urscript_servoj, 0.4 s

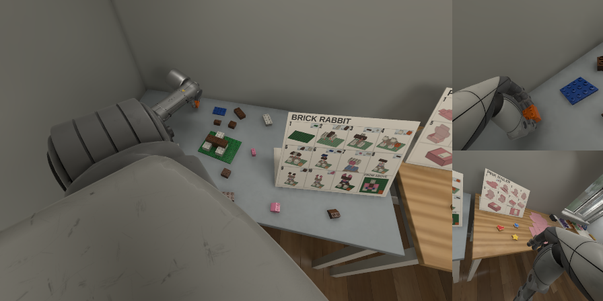R joints 23 46 -4 125 40 -100 34, 589 -381 355, 0 0 -100, 100 -2 0, 104, tips 9 -10 133, 25 112 135, 7 113 135, -11 113 131. L joints -4 46 14 70 31 -48 26, 424 799 47, -1 0 -100, -72 -69 0, 25, tips 15 -30 134, 27 -71 135, 9 -72 135, -11 -46 60. Torso joints 829. Base. Head 55 55. Camera 96 61 767, 33 47 -82, 82 -57 0
servoj([0.4005, 0.8103, -0.0621, 2.1903, 0.7037, -1.7432, 0.5904]) # right
rq_move(0) # right
set_thumb([0.009, -0.010, 0.133]) # right
set_index([0.025, 0.112, 0.135]) # right
set_middle([0.007, 0.113, 0.135]) # right
set_ring([-0.011, 0.113, 0.131]) # right
servoj([-0.0764, 0.8003, 0.2404, 1.2267, 0.5351, -0.8311, 0.4473]) # left
rq_move(194) # left
set_thumb([0.015, -0.030, 0.134]) # left
set_index([0.027, -0.071, 0.135]) # left
set_middle([0.009, -0.072, 0.135]) # left
set_ring([-0.011, -0.046, 0.060]) # left
set_torso([0.829])
set_base([0.000, 0.000, 0.0000])
set_head([0.9590, 0.9607])

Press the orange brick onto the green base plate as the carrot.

servoj([0.4019, 0.8109, -0.0616, 2.1899, 0.7050, -1.7443, 0.5906]) # right
servoj([-0.2183, 0.7439, 0.2524, 1.5696, 0.4383, -0.9682, 0.5783]) # left
rq_move(230) # left
set_thumb([0.021, -0.073, 0.113]) # left
set_index([0.023, -0.050, 0.127]) # left
set_middle([0.006, -0.048, 0.125]) # left
set_ring([-0.011, -0.047, 0.060]) # left
set_base([0.000, 0.000, -0.0001])
